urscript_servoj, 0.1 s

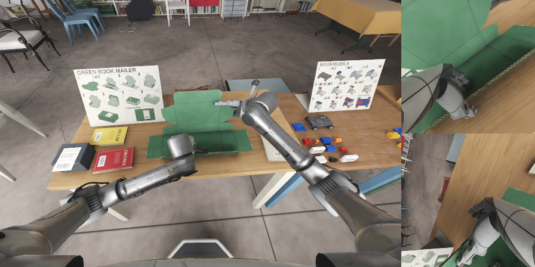R joints 30 30 -30 104 40 -62 136, 718 -98 175, 36 90 -23, 48 -39 -79, 104, tips 9 -10 133, 24 112 135, 6 113 136, -12 113 132. L joints 28 23 -59 109 6 -85 71, 546 37 21, -6 -6 -100, -100 1 6, 47, tips 13 -19 135, 25 -83 135, 7 -82 135, -12 -83 131. Torso joints 787. Base. Head 0 50. Camera 129 -1 681, 64 0 -77, -1 -100 0
servoj([0.5259, 0.5293, -0.5294, 1.8157, 0.6938, -1.0781, 2.3687]) # right
rq_move(0) # right
set_thumb([0.009, -0.010, 0.133]) # right
set_index([0.024, 0.112, 0.135]) # right
set_middle([0.006, 0.113, 0.136]) # right
set_ring([-0.012, 0.113, 0.132]) # right
servoj([0.4854, 0.4044, -1.0275, 1.9062, 0.0983, -1.4906, 1.2320]) # left
rq_move(139) # left
set_thumb([0.013, -0.019, 0.135]) # left
set_index([0.025, -0.083, 0.135]) # left
set_middle([0.007, -0.082, 0.135]) # left
set_ring([-0.012, -0.083, 0.131]) # left
set_torso([0.787])
set_base([0.000, 0.000, 0.0000])
set_head([-0.0080, 0.8780])

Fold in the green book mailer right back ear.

servoj([0.5791, 0.5034, -0.5098, 1.7042, 0.7437, -1.0969, 2.4487]) # right
set_thumb([0.009, -0.010, 0.134]) # right
set_ring([-0.012, 0.114, 0.132]) # right
servoj([0.4825, 0.4043, -1.0237, 1.8917, 0.1227, -1.4773, 1.2266]) # left
rq_move(119) # left
set_middle([0.007, -0.099, 0.139]) # left
set_torso([0.786])
set_head([-0.0098, 0.8772])
